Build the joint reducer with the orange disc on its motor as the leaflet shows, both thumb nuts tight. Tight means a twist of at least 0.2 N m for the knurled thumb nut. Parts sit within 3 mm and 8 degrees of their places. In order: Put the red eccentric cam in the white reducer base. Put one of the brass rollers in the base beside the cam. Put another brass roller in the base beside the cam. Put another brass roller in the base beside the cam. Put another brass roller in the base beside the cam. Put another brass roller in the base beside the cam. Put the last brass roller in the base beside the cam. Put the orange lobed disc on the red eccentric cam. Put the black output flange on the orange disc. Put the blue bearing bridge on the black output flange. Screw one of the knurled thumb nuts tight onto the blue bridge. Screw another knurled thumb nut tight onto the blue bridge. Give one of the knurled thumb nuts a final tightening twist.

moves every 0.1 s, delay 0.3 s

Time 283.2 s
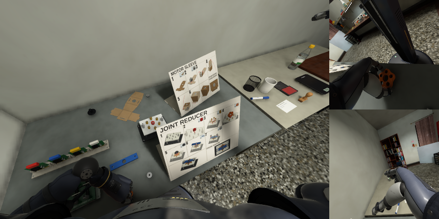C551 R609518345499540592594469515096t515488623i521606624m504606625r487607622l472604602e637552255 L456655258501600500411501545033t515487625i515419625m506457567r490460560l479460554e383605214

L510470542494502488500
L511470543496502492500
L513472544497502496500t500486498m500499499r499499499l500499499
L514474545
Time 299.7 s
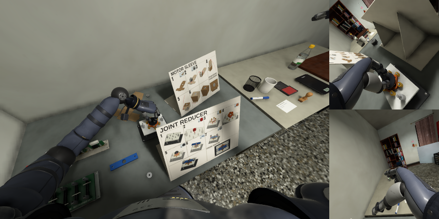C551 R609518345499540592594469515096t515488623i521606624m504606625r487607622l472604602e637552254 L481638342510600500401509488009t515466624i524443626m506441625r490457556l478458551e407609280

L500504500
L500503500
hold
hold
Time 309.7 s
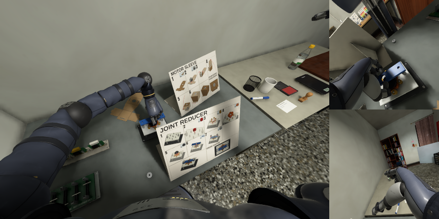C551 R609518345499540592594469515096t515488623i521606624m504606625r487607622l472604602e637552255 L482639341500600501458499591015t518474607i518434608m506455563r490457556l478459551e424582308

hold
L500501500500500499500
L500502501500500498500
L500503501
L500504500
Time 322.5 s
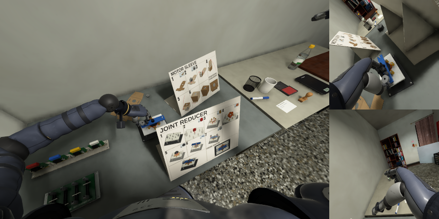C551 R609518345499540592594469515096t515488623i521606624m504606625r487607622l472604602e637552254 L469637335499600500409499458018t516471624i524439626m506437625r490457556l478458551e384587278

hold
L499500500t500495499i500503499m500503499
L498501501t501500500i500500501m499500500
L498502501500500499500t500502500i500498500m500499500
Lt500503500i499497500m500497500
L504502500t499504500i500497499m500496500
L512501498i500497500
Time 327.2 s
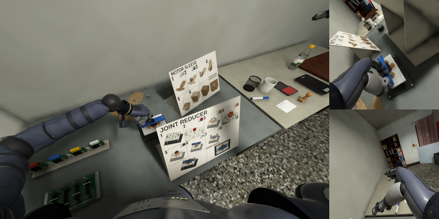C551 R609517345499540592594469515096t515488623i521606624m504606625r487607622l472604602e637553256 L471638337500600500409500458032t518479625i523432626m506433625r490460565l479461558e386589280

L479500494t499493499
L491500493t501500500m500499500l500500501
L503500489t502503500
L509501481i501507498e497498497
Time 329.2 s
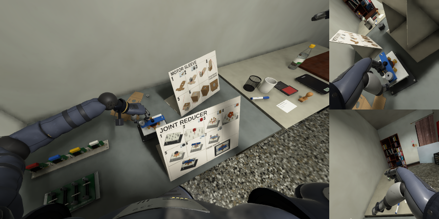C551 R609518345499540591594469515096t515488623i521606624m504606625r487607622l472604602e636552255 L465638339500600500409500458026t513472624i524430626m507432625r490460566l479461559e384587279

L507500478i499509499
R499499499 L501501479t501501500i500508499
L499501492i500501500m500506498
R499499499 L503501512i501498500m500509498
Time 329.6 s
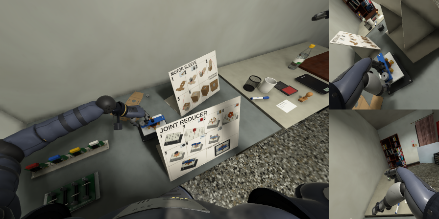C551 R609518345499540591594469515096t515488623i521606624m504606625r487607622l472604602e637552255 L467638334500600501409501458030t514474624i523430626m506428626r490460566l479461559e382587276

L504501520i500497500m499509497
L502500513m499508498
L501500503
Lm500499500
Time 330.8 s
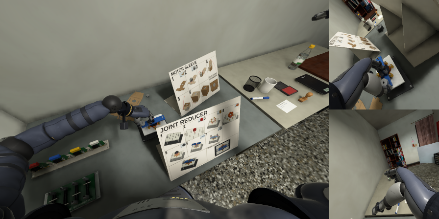C551 R609518345499540592594469515096t515488623i521606624m504606625r487607622l472604602e637553255 L472638335500600500409500458033t515480625i523432625m506432625r490460566l479461559e386589279

L501499512t496491499
L495499508t496490499
L481500501t496488498
L479500495t499490498
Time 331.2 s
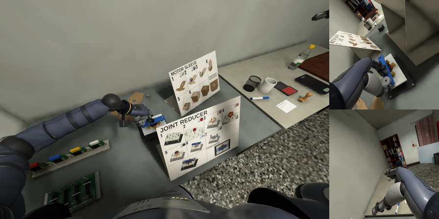C551 R609518345499540592594469515096t515488623i521606624m504606625r487607622l472604602e637553256 L470638338500600500409500458034t518481625i523432625m506432625r490460566l479461559e386589280

L491499494t501500500
L503500490t502504501e497497499
Re500498497 L508501481i500508499
R500500500 L506500478t501504500i500509499
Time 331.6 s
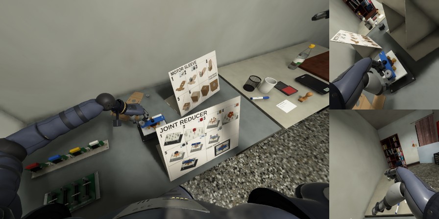C551 R609518345499540592594469515096t515488623i521606624m504606625r487607622l472604602e637553255 L464638338500600500409500458025t513469623i524426626m506432625r490460566l479461559e383587277

L501500480t500502500i500507499
L504501493i500501500m501507498
L514501511i500498500m501509497
L516501519m500508498
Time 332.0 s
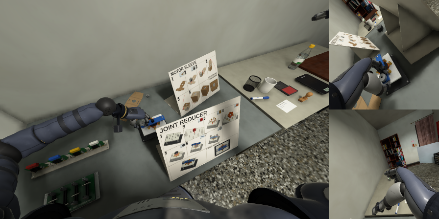C551 R609518345498540591594469515096t515488623i521606624m504606625r487607622l472604602e636552255 L467638331500600501409501458030t515474624i524433625m506425627r490460566l479461559e381587275

R501501501 L506500513m500502500
L497499508m500499501
L495499508t497495500m500498501
L498500510t496494499
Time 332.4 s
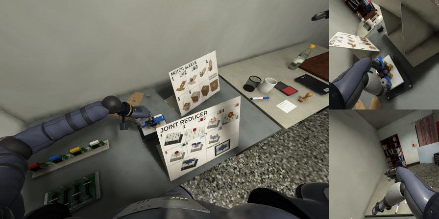C551 R609518345499540591594469515096t515488623i521606624m504606625r487607622l472604602e637553255 L472638335500600500409500458030t517478625i524432625m507434624r490460566l479461559e385588279

L502500511t495493499m500499500
L495500508t495491498
L480499501t496489498
L478499495t499492498
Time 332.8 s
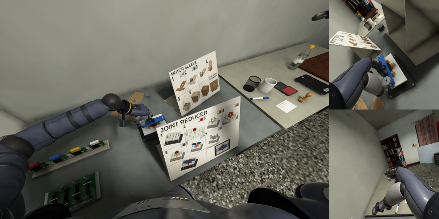C551 R609518345499540592594469515096t515488623i521606624m504606625r487607622l472604602e637552255 L471638338500600500409500458033t517481625i524432625m507432625r490460566l479461559e386588281

L492500493t501500500
L504501488t502503501
L509501480t502504501i500507499
L507501477i500508499
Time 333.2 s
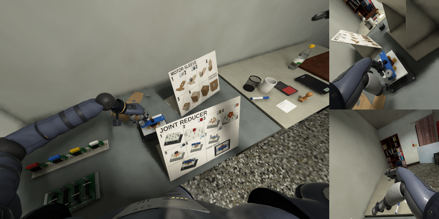C551 R609518345499540592594469515096t515488623i521606624m504606625r487607622l472604602e637552255 L464638338500600501409501458026t512471623i524426626m507432625r490460566l479461559e383587277

R499499499 L501501480i500507499
L503501492i500501500m500506498
R499500499 L515501511i500498500m499508498
L516500519m499508498
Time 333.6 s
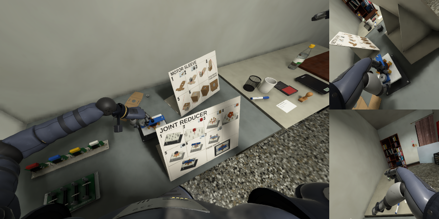C551 R609518345499540591594469515096t515488623i521606624m504606625r487607622l472604602e636552255 L467638331500600501409501458029t514474624i524433625m507426627r490460566l479461559e381587275

L506500512m500502499
L497499507m500499501
R499499500 L495499508
L497500511t496495499m500498501
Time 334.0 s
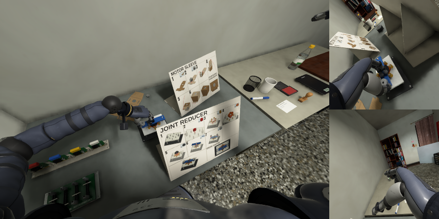C551 R609518345499540591594469515096t515488623i521606624m504606625r487607622l472604602e637552254 L472638335500600500409500458030t517478625i524432625m506434625r490460566l479461559e385589279

L501500512t496494499
L496499507t496492499
L481499500t497490499
L478500494t499491499
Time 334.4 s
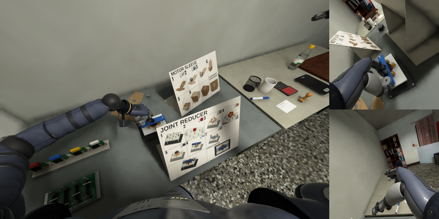C551 R609518345499540592594469515096t515488623i521606624m504606625r487607622l472604602e637552255 L470638338500600500409500458033t517480625i524432625m506432626r490460566l479461559e386589280

L491500493t501499500
L503500489t502503500i500504500
L509501480i500507500
L507501477i500509499
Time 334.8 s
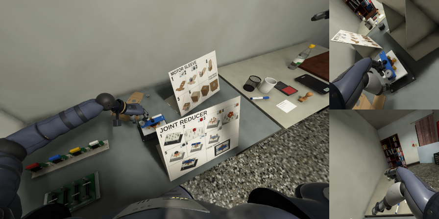C551 R609518345499540592594469515096t515488623i521606624m504606625r487607622l472604602e637552255 L464638338500600501409501458027t513471624i524426626m506432625r490460566l479461559e383587277

L501501480i500508499e494497494
L504501492i500501499m501507498
L515501511i500498500m500509497
R500500501 L516501518m500508497
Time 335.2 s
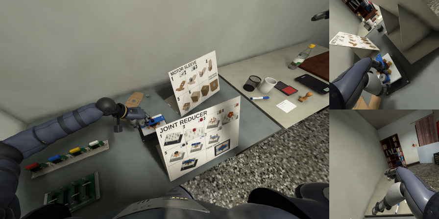C551 R609518345499540591594469515096t515488623i521606624m504606625r487607622l472604602e636552255 L467638331500600501409501458030t515474624i524433625m506425627r490460566l479461559e381588275

L506500513m500502500
L497499508m500499501
L495499508m500498501
L497499510t496495499
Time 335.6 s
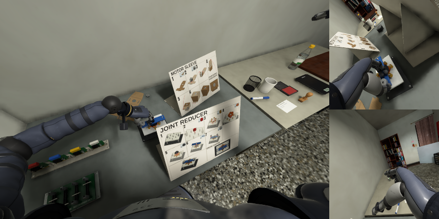C551 R609518345499540591594469515096t515488623i521606624m504606625r487607622l472604602e637553255 L472638335500600500409500458030t517478625i524432625m506434624r490460566l479461559e385588279

L502500512t495494499
L496500508t495492499m500499500
L481499500t496489499
L478499494t499491499
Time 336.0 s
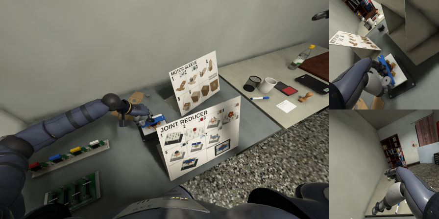C551 R609517345499540592594469515096t515488623i521606624m504606625r487607622l472604602e637553255 L470638338500600500409500458033t517480625i524432625m506432625r490460566l479461559e386588280

L491500493t501500500
L503501489t502503500
L509501480i500507499
L507500478i500508499
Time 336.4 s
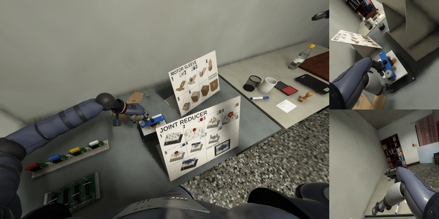C551 R609518345499540592594469515096t515488623i521606624m504606625r487607622l472604602e637552255 L464638338500600501409501458027t512470624i524426626m506431625r490460566l479461559e383587277

R499499499 L501500480i499507499m500503500
L499501493i500501500m500507499
R499499499 L503501512i500499500m500509498
R500500500 L504501520t501501501m500510498
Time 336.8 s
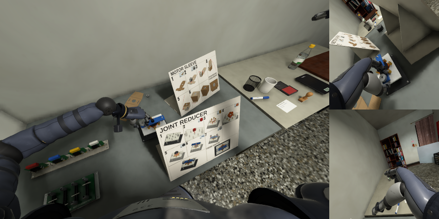C551 R609518345499540592594469515096t515488623i521606624m504606625r487607622l472604602e636553256 L467638331500600501409501458030t514474624i524433625m506425627r490460566l479461559e381587274

Li500498500
Lm499505498
L500499499m500499500
Lm500498500
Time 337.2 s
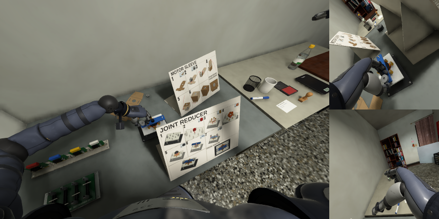C551 R609518345499540592594469515096t515488623i521606624m504606625r487607622l472604602e637552255 L468638335500600500409500458026t515475624i524433625m507433625r490460566l479461559e383588277

Lm500497500
L502500500m500498500
L508500499
L514500498
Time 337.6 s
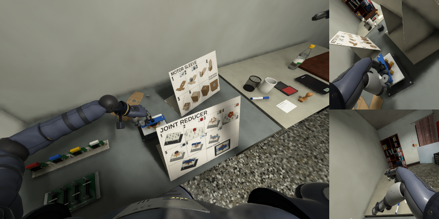C551 R609518345499540592594469515096t515488623i521606624m504606625r487607622l472604602e637552255 L468638336500600500409500458028t515475625i524432625m506433625r490460566l479461559e384588278

L508500500
L499500504t500495499
L496499507
L496499509t498493498
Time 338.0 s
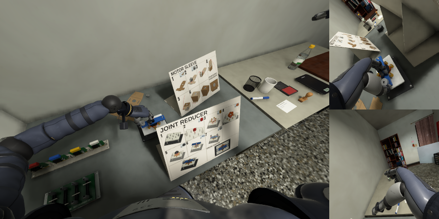C551 R609518345499540592594469515096t515488623i521606624m504606625r487607622l472604602e637552255 L472638335500600500409500458033t515479625i524432625m506432625r490460566l479461559e386589279

L499500512t496493498
L500499511t495492498
L488499505t495489498e494493497
L477499498t497488498
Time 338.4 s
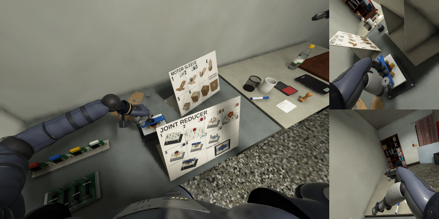C551 R609518345499540592594469515096t515488623i521606624m504606625r487607622l472604602e637552255 L470638337500600500409500458033t519480625i524432625m506432625r490460566l479461559e386589280

L484500494t499495499
L498500492t501502501
L506501486t502504501i500506499
L508501479t502504501i500508499
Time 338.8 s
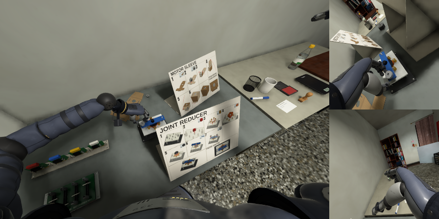C551 R609518345499540591594469515096t515488623i521606624m504606625r487607622l472604602e637552254 L464638338500600501409500458026t513470623i524427626m506432625r490460566l479461559e383587278

R499499499 L504501479i500508499
L501501484
L508501501i500499500m500508499
R500500500 L518501517m500509498
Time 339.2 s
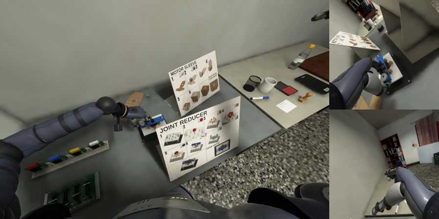C551 R609518345499540591594469515096t515488623i521606624m504606625r487607622l472604602e637552254 L467638332500600501409501458029t515474624i524432625m506426626r490460566l479461559e382587275

L512500517
L500500509m500499500
L495499508
L496499510t496496500
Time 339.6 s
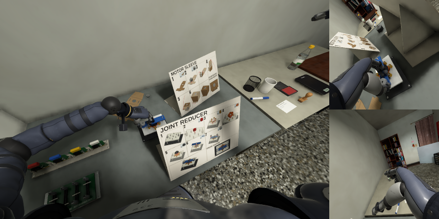C551 R609518345499540592594469515096t515488623i521606624m504606625r487607622l472604602e637552255 L472639334500600500409500458029t516477625i524432625m506433625r490460566l479461559e385589278

L499500511t495495499
L500500511t494493499
L488499504t494490498
L477499497t497489498
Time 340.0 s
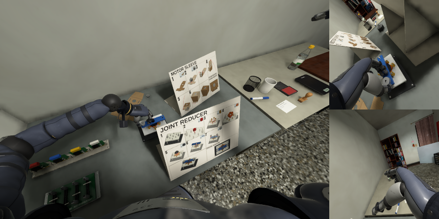C551 R609518345499540592594469515096t515488623i521606624m504606625r487607622l472604602e637552255 L471638338500600500409500458033t518480625i524432625m506432625r490460566l479461559e386589280

L483500493t500496499
L498500492t502502500
L507501486t503504501i499507499
L509501478i500508499
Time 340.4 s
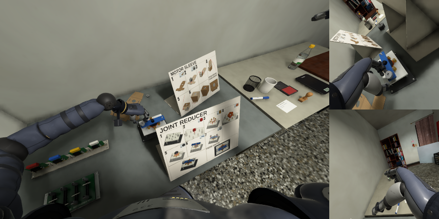C551 R609518345499540592594469515096t515488623i521606624m504606625r487607622l472604602e637552254 L464638338500600500409500458027t512471624i524427626m506432625r490460566l479461559e383587278

R499500499 L503500479i499508499
L501501484i500504500
L509501501i500499500m500508498
R500499500 L518501517m500509498
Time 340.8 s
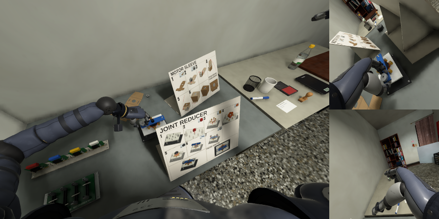C551 R609518345499540591594469515096t515488623i521606624m504606625r487607622l472604602e637552254 L467638332500600501409501458030t515475624i524432625m506426626r490460566l479461559e382588275

L512500517e512500517
Re500500499 L500500509m500500501e502496506
L495499508t498496499
L495500509t495495499m500498500
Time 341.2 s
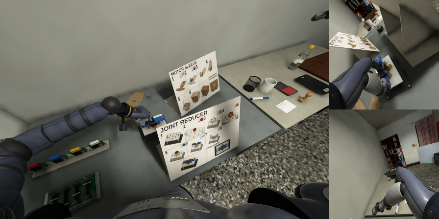C551 R609518345499540592594469515096t515488623i521606624m504606625r487607622l472604602e637552255 L472638335500600500409500458029t516477625i524433625m506433625r490460566l479461559e385589278

L499500511t494494499
L501499510t494493499m500499500
L489499504t495490498
L477499497t498489498
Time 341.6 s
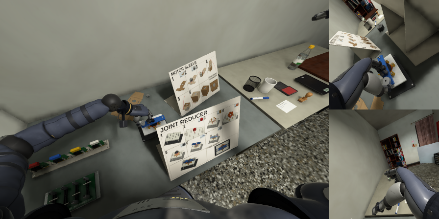C551 R609518345499540592594469515096t515488623i521606624m504606625r487607622l472604602e637552255 L471638338500600500409500458033t517480625i524432625m506432625r490460566l479461559e386588281

L483500493t501496499
L498500492t502502501i500501500
L506501485t503504501i500506499
L509501478i500508499
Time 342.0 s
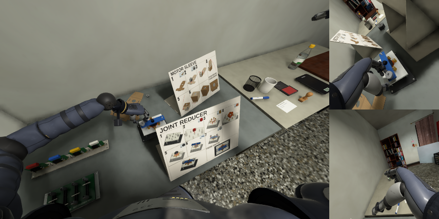C551 R609518345498540592594469515096t515488623i521606624m504606625r487607622l472604602e637552255 L464638338500600501409500458026t512471623i524427626m506432626r490460566l479461559e383587278

R499500499 L504501479i499508499
L501501484t500501500
L508501501i500499500m500507498
R500499499 L518501517m500508497
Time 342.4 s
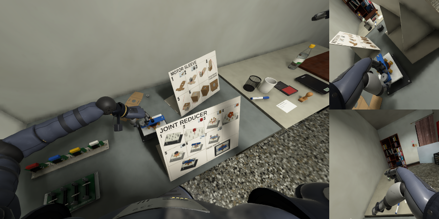C551 R609518345499540591594469515096t515488623i521606624m504606625r487607622l472604602e637552254 L467638332500600501409501458030t515474624i524432625m506427627r490460566l479461559e381587275

L512500517
R501501501 L500499509m500501500
L495499507m500498501
L496500510t496495499
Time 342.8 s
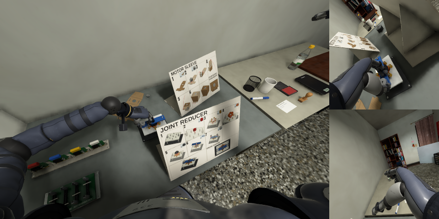C551 R609518345499540592594469515096t515488623i521606624m504606625r487607622l472604602e637552255 L472638334500600500409500458029t516477625i524433625m506433625r490460566l479461559e385589278

L500500511t495494499
L500499510t495492499
L488499505t494489498
L477499497t498489498
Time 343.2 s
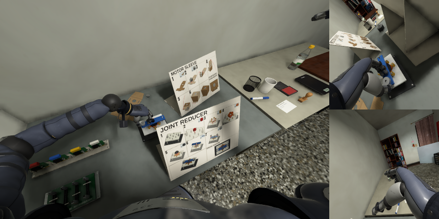C551 R609518345499540592594469515096t515488623i521606624m504606625r487607622l472604602e637552255 L471638338500600500409500458034t518481625i524432625m507432625r490460566l479461559e387589281

L483500493t500496499
L498500492t502502501
L507501485t502504501
L509501478i500508499
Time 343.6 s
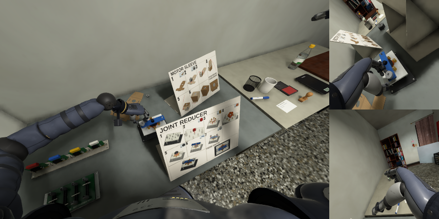C551 R609518345498540592594469515096t515488623i521606624m504606625r487607622l472604602e637552255 L464638338500600500409500458026t513471623i524427626m507432625r490460566l479461559e383587278

L503500479i499508499
L499501484i499504500m500505499
L499501503i500499500m500508498
L502502520m499509497
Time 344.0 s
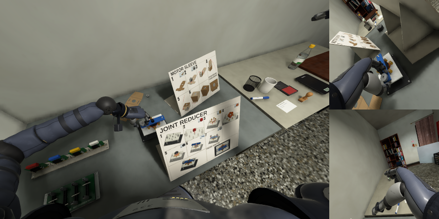C551 R609518345499540591594469515096t515488623i521606624m504606625r487607622l472604602e637552255 L467638331500600501409500458030t515474624i524433625m507426627r490460566l479461559e381588274

L501501519m499509497
L500501508m499508498e502497506
Re500499499 Lm500501500
Lm500498501
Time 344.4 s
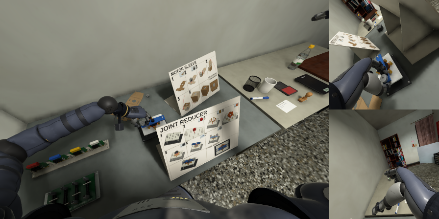C551 R609518345499540592594469515096t515488623i521606624m504606625r487607622l472604602e637552255 L468638335500600500409500458027t515474624i524432625m506431625r490460566l479461559e383588277

Lm500497501
Lt500496500i500503500
L500500500i500509500
Lt500495500i500504500
